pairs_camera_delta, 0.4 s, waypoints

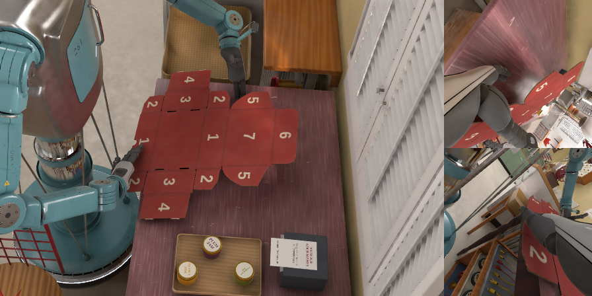R -257 105 1759, 18 43 88, 18 -90 40, 33, tips 55 104 74, 27 144 96, 5 158 96. L 42 -182 1811, -7 60 -80, -19 -79 -58, 96, tips 15 36 106, 22 -130 107, 4 -130 108. Base. Camera 2224, 6 -58 -81

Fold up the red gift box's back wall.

R: position x=+1 y=+3 z=-1 rotation rx=-1.5 ry=-0.4 rz=+0.2 grip=-4 thumb thumb_x=+0 thumb_y=+0 thumb_z=+0 index index_x=+0 index_y=+0 index_z=-1 middle middle_x=+0 middle_y=-6 middle_z=+8 | L: position x=-7 y=+61 z=-41 rotation rx=+0.1 ry=-0.1 rz=+0.0 thumb thumb_x=+0 thumb_y=+0 thumb_z=+0 index index_x=+1 index_y=+1 index_z=+0 middle middle_x=+0 middle_y=+0 middle_z=+0 | base forward=+0 left=+0 turn_left=+0.0
